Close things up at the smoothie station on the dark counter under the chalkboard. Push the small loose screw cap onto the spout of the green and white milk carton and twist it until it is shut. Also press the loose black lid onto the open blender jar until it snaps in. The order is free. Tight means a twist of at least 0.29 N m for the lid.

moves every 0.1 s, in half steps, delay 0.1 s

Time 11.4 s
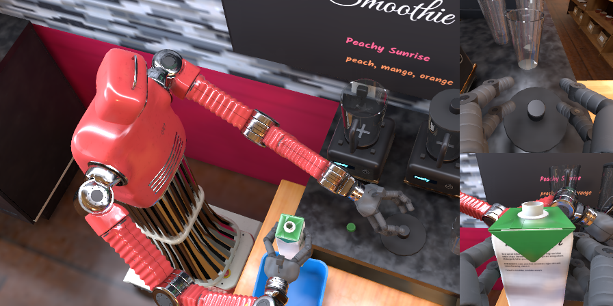C560 R483890405529510595596500471060t518460646i518536646m482536646r482460646e395915376 L560913419578550461455500411058t518537646i518463646m482463646r482537646e461904502

hold
L506524496t500497500i500503500m500503500r500497500
L517554491t500493500i500507500m500507500r500493500
L519562491t500490500i500510500m500510500r500490500
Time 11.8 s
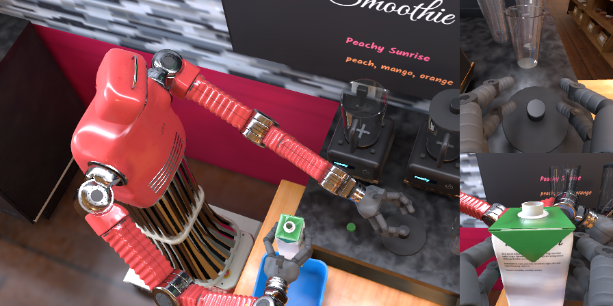C560 R483890405529510595596500471060t518460646i518536646m482536646r482460646e395915376 L562917419578550461455500411055t518536647i518464646m482464646r482536646e461904501

L512552495500500500500t500489500i500511500m500511500r500489500
L504542498t500489500i500511500m500511500r500489500
L498530500t500494498i500509498m500509498r500491498
L498514502t500486495i500520493m500521493r500479493
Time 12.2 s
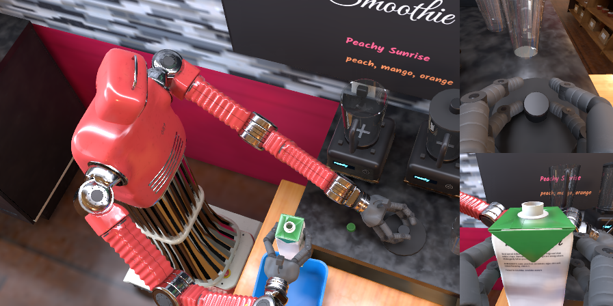C560 R483890405529510595596500471060t518460646i518536646m482536646r482460646e395915376 L564928417577550461455500411029t518522647i518477646m482476647r482525647e460902498

Lt500480491i500529486m500532485r500468485
Lt500482492i500525487m500533484r500467484
Lt500493497i500510495m500529487r500470487
L496500504t500512506i500483509m500502502r500498502
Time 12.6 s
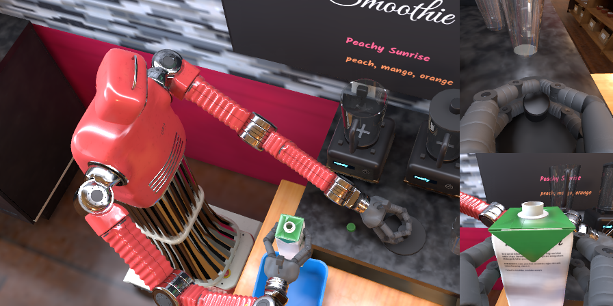C560 R483890405529510595596500471060t518460646i518536646m482536646r482460646e395915376 L564929417578550461455500411000t518508641i518497638m482478645r482522645e459902497

Lt500513506i500482509m500502502r500498502
Lm500503501
Lt500503501i500494502m500504500r500496500
Lm500505500r500495500
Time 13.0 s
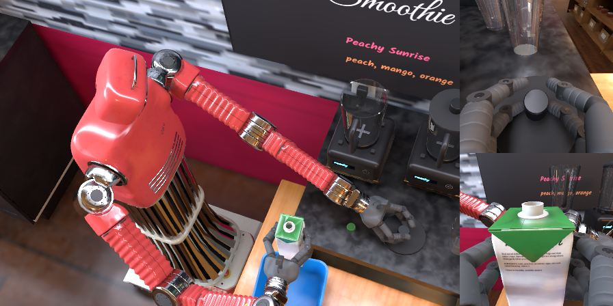C560 R483890405529510595596500471060t518460646i518536646m482536646r482460646e395915376 L564929417578550461455500411024t518520647i518481647m482477647r482523647e459903498

hold
L500500502m500506499r500494499
L498484504
L496464504m500507498r500493498
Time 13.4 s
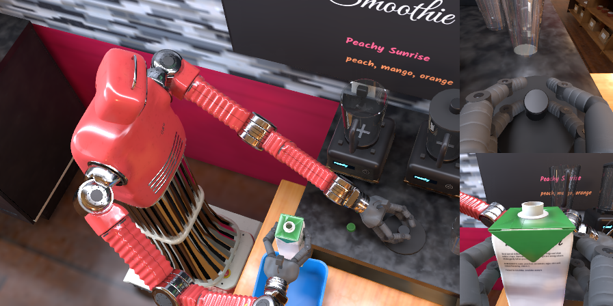C560 R483890405529510595596500471060t518460646i518536646m482536646r482460646e395915376 L564929417577550461455500411024t518520646i518480647m482477648r482523648e459902498

L494438506
L489420507500498500500m500508498r500492498
L483408511500492500500m500508497r500492497e510484507
L477402514500486500500
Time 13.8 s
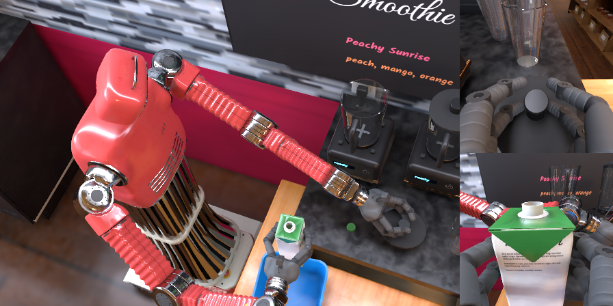C560 R483890405529510595596500471060t518460646i518536646m482536646r482460646e395915376 L563917418578550462456500410024t518520646i518480647m482478648r482522648e461902499

L473394516500482500500m500509497r500491497
L471396518500482500500m500509497r500491497
L471394518500482498500r500490497
L471396518500480500500m500509497
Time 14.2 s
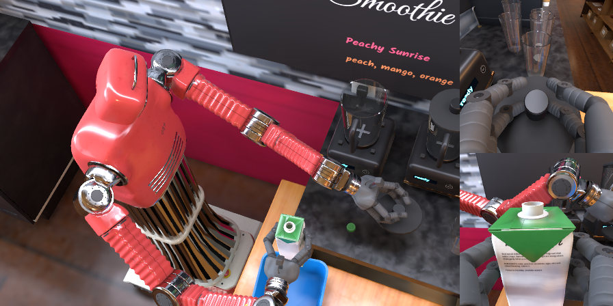C560 R483890405529510595596500471060t518460646i518536646m482536646r482460646e395915376 L558896422582550472468500405024t518520646i518480647m482478647r482522647e462898498

L473394518500480500500m500510497
L473396518500482500500r500489496e503440486
L470394520500482500500
L470396522500482500500r500489496
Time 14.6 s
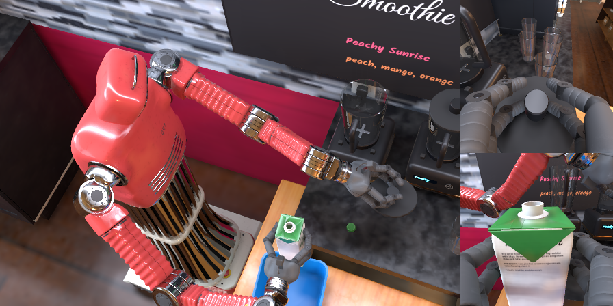C560 R483890405529510595596500471060t518460646i518536646m482536646r482460646e395915376 L553874426585550483481500402024t518520646i518480647m482478647r482522647e462887495

L471396518500482500500m500511497r500489496
L473398518500480500500r500488496
L470396524500480500500
L471400534500480500500m500511496
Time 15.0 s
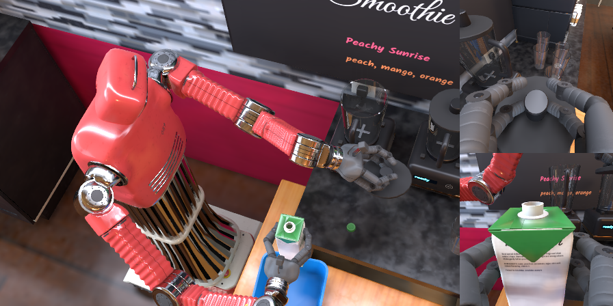C560 R483890405529510595596500471060t518460646i518536646m482536646r482460646e395915376 L547853430586550495495500400024t518520646i518480647m482478647r482521647e460872491

L476418554500478500500r500488496
L480436575500476498500m500512496
L485456593500476500500r500487496
L489472599500476500500e531514540
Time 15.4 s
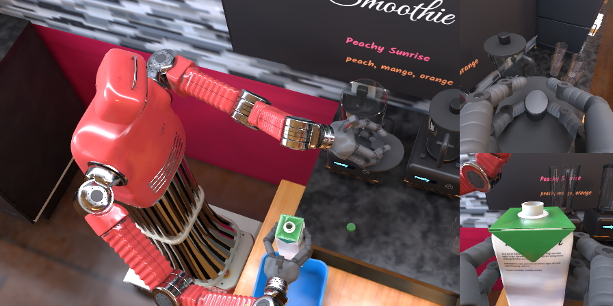C560 R483890405529510595596500471060t518460646i518536646m482536646r482460646e395915376 L543837443586550509511500401024t518520646i518480647m482479646r482521647e459860491

L490484587500480500500
L491488570502484500500m500512497r500487496
L493492540502490500500
Lr500486496
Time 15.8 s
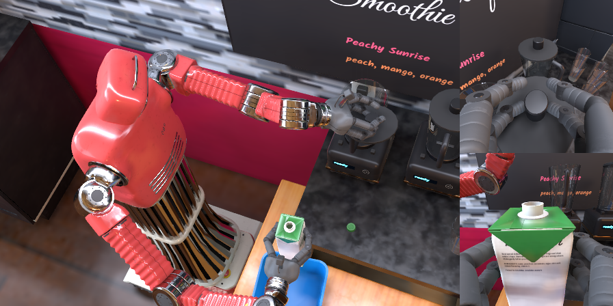C560 R483890405529510595596500471060t518460646i518536646m482536646r482460646e395915376 L542835460584550521524500403024t518520646i518480647m482479647r482521647e465863498

Lm500513496
hold
hold
L495500540
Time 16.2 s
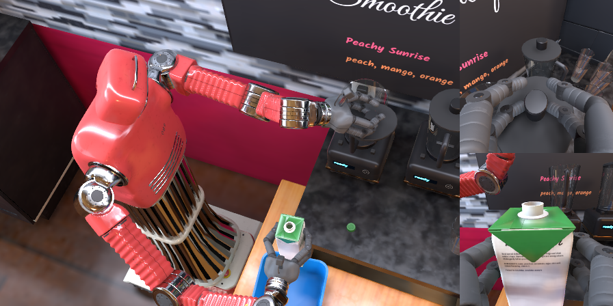C560 R483890405529510595596500471060t518460646i518536646m482536646r482460646e395915376 L541835461584550522525500403024t518520646i518480647m482479647r482520647e465864499

L492504578m500514496
L495510598
L493510596
L492512588e517552539
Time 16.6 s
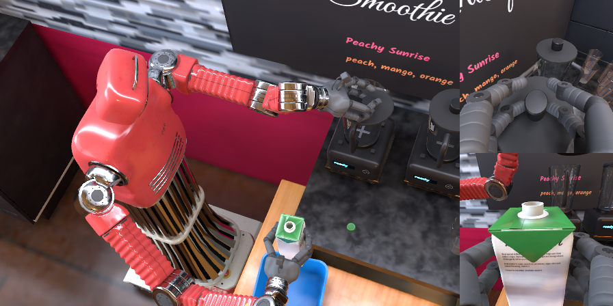C560 R483890405529510595596500471060t518460646i518536646m482536646r482460646e395915376 L541837476584550521524500403024t518520646i518480647m482479647r482521647e470871506

L493516574e503556514
L494526548r500486495e498550504
L495532520
L496526504
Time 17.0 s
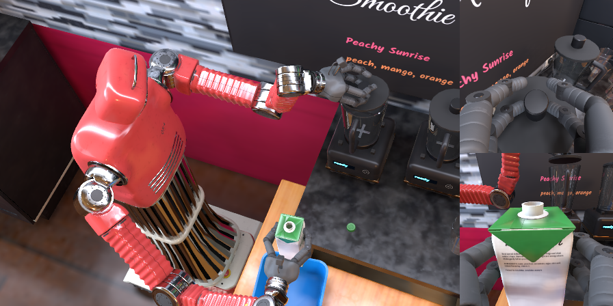C560 R483890405529510595596500471060t518460646i518536646m482536646r482460646e395915376 L540842489584550521524500403024t518520646i518480647m482479647r482521647e472882512

L496514502m500515495r500485495
L496508502
L496508502r500484495
L496510502m500516494r500483494
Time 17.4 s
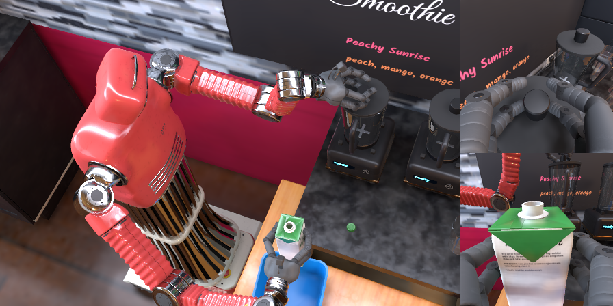C560 R483890405529510595596500471060t518460646i518536646m482536646r482460646e395915376 L540846489584550521525500403024t518520646i518480647m482478647r482523647e472887512

L496512502r500482494
L498516502m500517494r500481494
L498520502r500480494
L498520502m500518494r500480493
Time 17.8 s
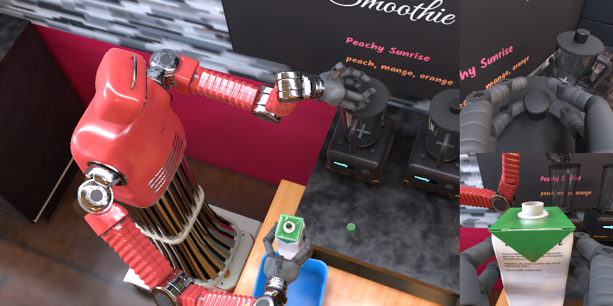C560 R483890405529510595596500471060t518460646i518536646m482536646r482460646e395915376 L540846489585548521525500403024t518520646i518480647m482478647r482524647e472888513

Lr500479493
L500514502r500478493
L500506502m500518493r500478492
L500500502m500519493r500477492
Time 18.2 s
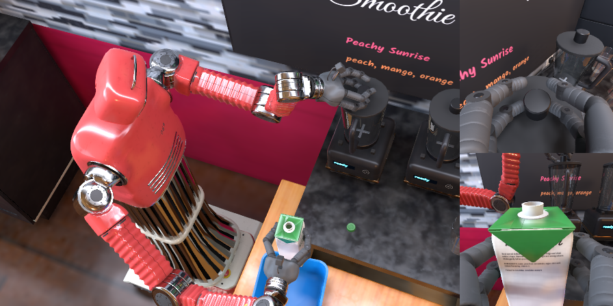C560 R483890405529510595596500471060t518460646i518536646m482536646r482460646e395915376 L540846489585548521525500403024t518520646i518480647m482478647r482524647e472888513

L498494502r500476492
L496490502m500520493
L496490502r500476491
Lm500521493r500475491
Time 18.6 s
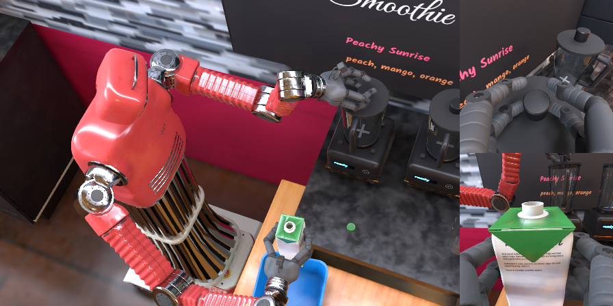C560 R483890405529510595596500471060t518460646i518536646m482536646r482460646e395915376 L540846488584550522525500403024t518520646i518480647m482477647r482523647e472887512

Lm500522492
Lr500474490
hold
Lt500502500i500498500m500521492r500476490
